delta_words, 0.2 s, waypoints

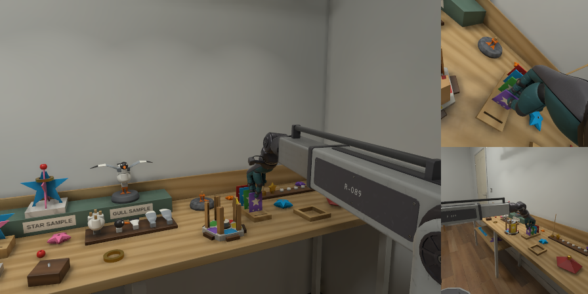R 122 332 1018, 0 100 0, -40 0 91, 0, tips 15 39 121, 24 54 121, 6 54 122, -8 31 77, -18 32 69. Base. Camera 1216, 0 15 99, 100 2 0

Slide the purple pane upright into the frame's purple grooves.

R right 0 tipaway 0 open 1t502514495i499495498m500493497r500499496l502499496 B500500500
